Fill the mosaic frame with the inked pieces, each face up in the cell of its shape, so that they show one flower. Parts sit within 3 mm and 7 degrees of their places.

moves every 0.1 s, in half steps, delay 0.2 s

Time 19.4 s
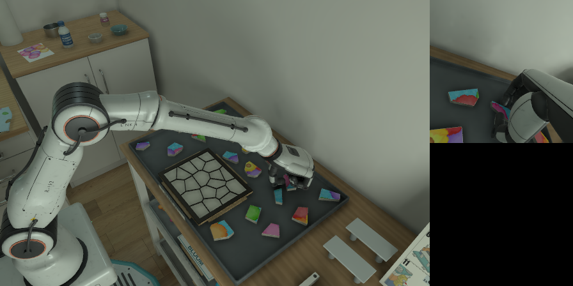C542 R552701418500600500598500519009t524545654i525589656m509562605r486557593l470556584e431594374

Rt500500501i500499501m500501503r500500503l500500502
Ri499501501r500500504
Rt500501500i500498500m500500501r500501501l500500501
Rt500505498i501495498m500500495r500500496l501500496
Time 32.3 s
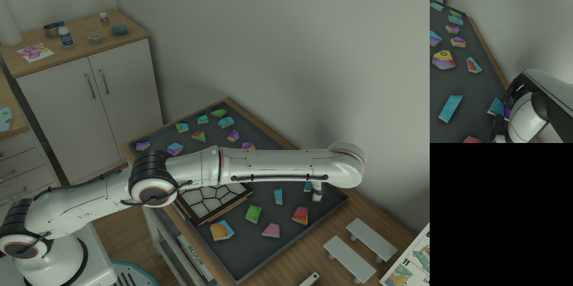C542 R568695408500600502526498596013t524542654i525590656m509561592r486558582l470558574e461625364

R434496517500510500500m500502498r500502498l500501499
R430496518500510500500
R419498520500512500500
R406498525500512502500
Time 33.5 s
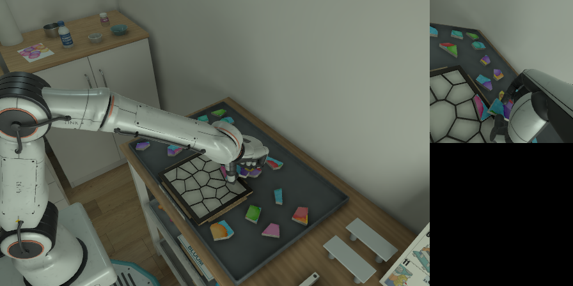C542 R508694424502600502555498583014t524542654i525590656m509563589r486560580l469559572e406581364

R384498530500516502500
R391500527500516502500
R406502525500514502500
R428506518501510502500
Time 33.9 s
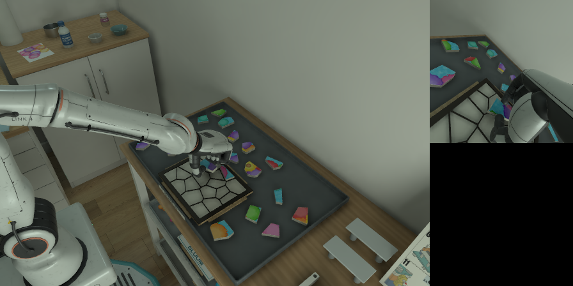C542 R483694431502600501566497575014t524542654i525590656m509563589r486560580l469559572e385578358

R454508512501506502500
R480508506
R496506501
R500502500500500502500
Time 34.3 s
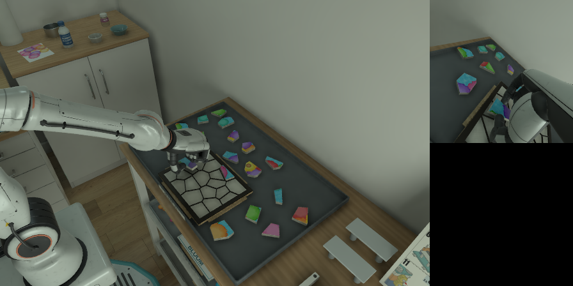C542 R472695434503600502570497572014t524542654i525590656m509563589r486560580l469559572e379578354

hold
hold
R500500498
hold
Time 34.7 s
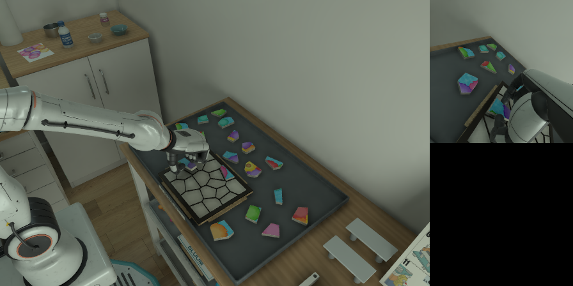C542 R472696434502600501570498572014t524542654i525590656m509563589r486560580l469559572e379578355

hold
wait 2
R502500499
hold
hold
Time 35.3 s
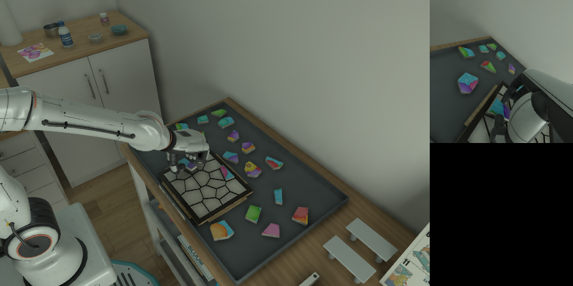C542 R472696434502600501570498572014t524542654i525590656m509563589r486560580l469559572e380578355

hold
R499502498
R500506498500502500500
R500508498
R500508498
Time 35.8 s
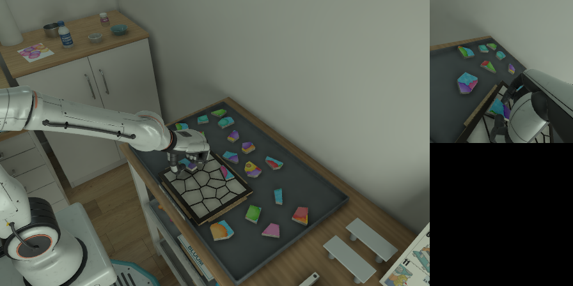C542 R472697434502600501570498571014t524542654i525590656m509563589r486560580l469559572e380578355

R499508498
R500506500t500505498i500496499r500501499
R500502500t500502500i500499500r500501500
R500500500t500499500i500501500r500499500
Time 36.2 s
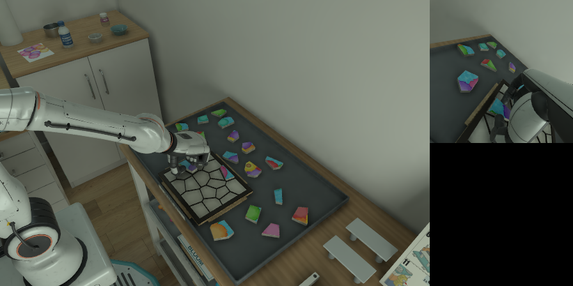C542 R472699434502600501570498571014t524542654i525590656m509563589r486560580l469559572e381578356

Rt500498500r500499500
Rt500498500i500502500
R500500498t500498500i500502500
Rt500499500
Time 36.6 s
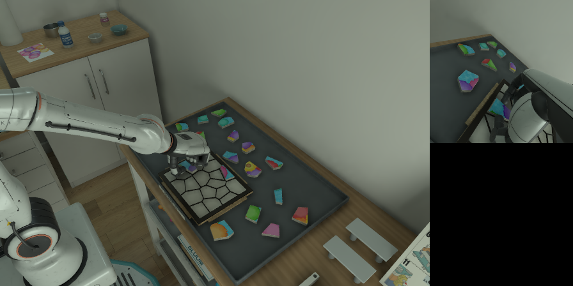C542 R472699434502600501570498571016t524540655i525591656m509563589r486560580l469559572e381578356

hold
Ri500501500m500499506r500499502l500499502
Rm500499508r500498509l501497507
R500492500m500500509r499500507l500498505
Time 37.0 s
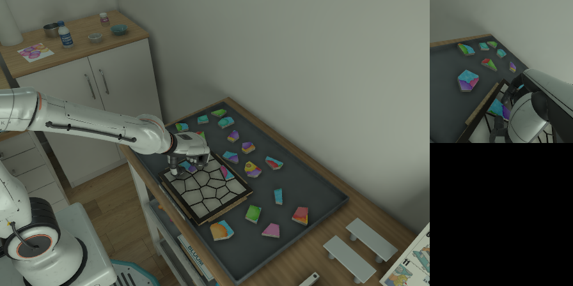C542 R472699434502600501570498571019t524538655i525593656m509563590r486560580l469559572e381578356

R500482500t500498500i500503500m500500508r499499504l501497505
R500470498t499493501i499508501m500499507r500500503l501498504
R504466501t496488511i497513512l501498504
R517468508500496500500t495490512i498507510m500500502r500500503l501500503
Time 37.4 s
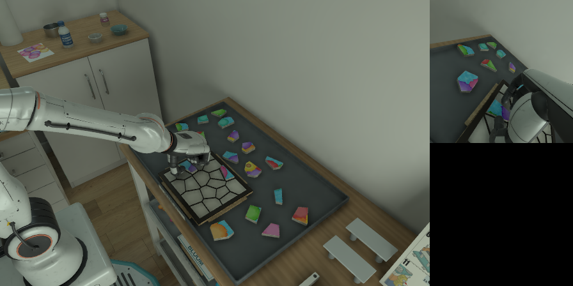C542 R472697434502600501570498571020t524537655i524596656m509562602r486558588l469555580e379578355

R533476516500490500500t496496508i498505507r500500503
R558488526502486499500t500499503i499502503m500500501r500500503l500501502
R576496535505482497500r500499502
R585500539505480497500
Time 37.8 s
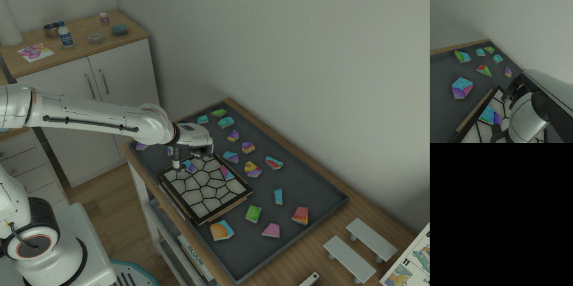C542 R480690437502600502566497575037t519526667i521608668m509562605r486558592l470555584e384578358

R589498542505478497500t501499500
R589498542505478497500
R579500537507480497500
R565504530507484497500
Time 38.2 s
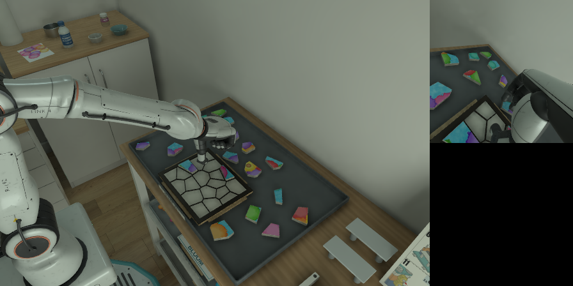C542 R496691445503600504554495584038t521526667i521608669m509562605r486557593l469555584e403581368

R542506520505490497500
R522506509503496497500
R506506501
R500504500
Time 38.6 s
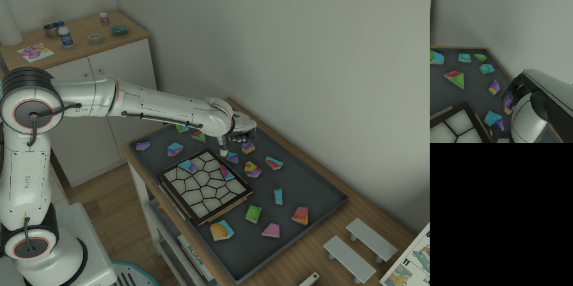C542 R509692451503600507545493589038t521525667i521608669m509562605r486557593l469555584e414585373

hold
hold
hold
hold
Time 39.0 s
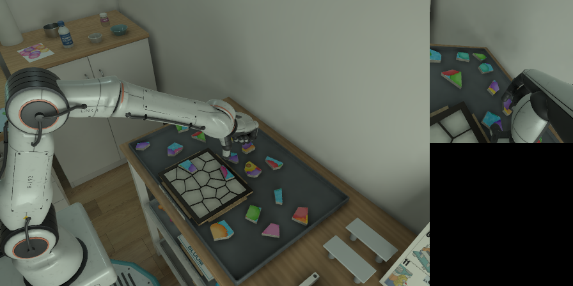C542 R509693452504600507545492589038t521525667i521608669m509562605r486557593l469555584e414585373

hold
hold
R497496497
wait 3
R500506500
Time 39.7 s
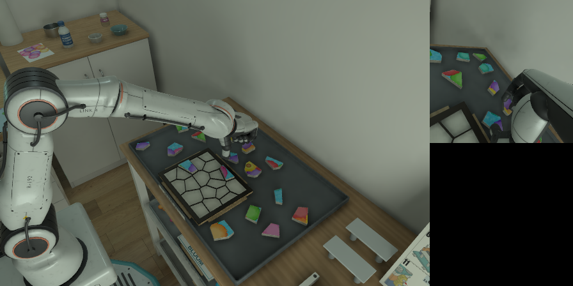C542 R509693451504600507545492589038t521525667i521608669m509562605r486557593l469555584e414585373

R500512500
R500514500
R500512498
R499508498
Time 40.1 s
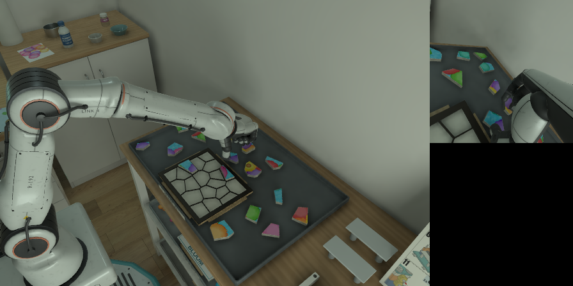C542 R509695452504600507545492589038t521525667i521608669m509562605r486557593l469555584e415586373

hold
R501498502
R504498507
R509498514
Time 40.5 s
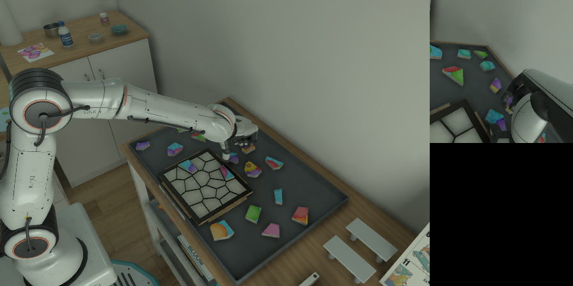C542 R510697452504600507545492589038t521525667i521608669m509562605r486557593l469555584e416586374

R510498519
R510498517
R508496510
R503492505
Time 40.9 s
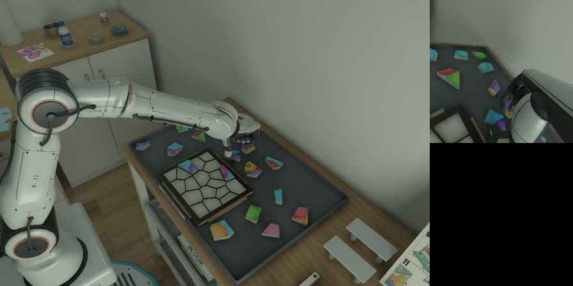C542 R512696456503600507545492589038t521525667i521608669m509562605r486557593l469555584e418587376

R498490500t500502496i501497495
R497492495t502508487i502492487
R497498493498500500500t502511488i502489488
R496502491495500503500t501506497i500501500
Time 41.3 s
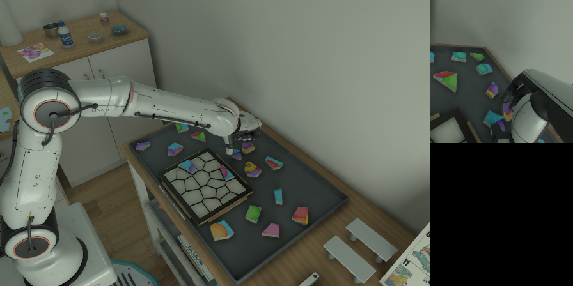C542 R512695456504600507545492589032t522529662i522603662m509562605r486557593l469555584e418587375

R493504488493500504500t500500501i500499499m500500498r500500499l501500499
R492504484493500504500t500496500m500501500r500500501l501500500
R492504484493500504500t501500497m500500501r500500501
R495502488493500503500t501502498i501497499m500500501
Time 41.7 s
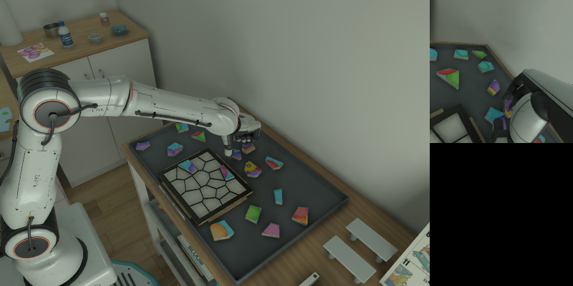C542 R511696453501600503545497589026t523533657i523599657m509562604r486557593l470555584e418587375

R497500493t500503499i500496500
Ri500499500
Rt500504499i500498499m500500498r500500498l500500499
Rt500502500i500499500m500501500r500501500l500500501
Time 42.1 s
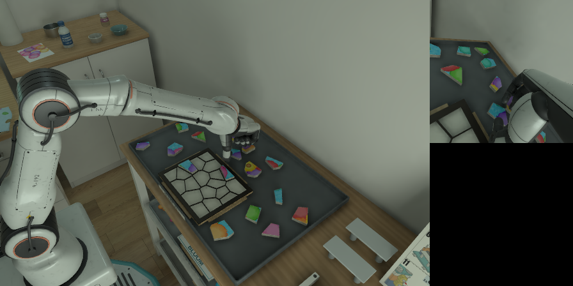C542 R510697452500600500545500589022t523536655i524596657m509562605r486557594l470555584e418587375

Rt500501500i500498500m500500501l500501500
Rt500502499i500496499m500500498r500500498l500501498
R500506500t501500500i500499500m500500501r500499500l501500500
R500512500t501500500i500501500m500500501r500500501l500499501
R500516498500498500500
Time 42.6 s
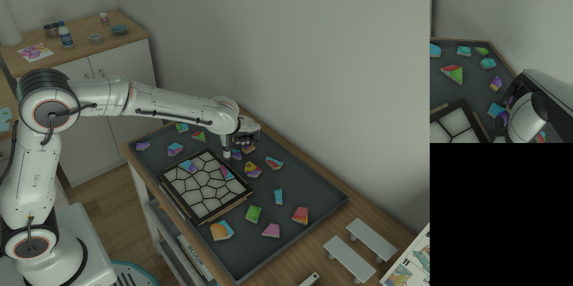C542 R510697452500600500545500589017t524539654i524593656m509562604r486557592l470556583e418587376

R499512498t500502500i500497500
R499508498500500500500t500505500i500495500
hold
R498500500i500497500
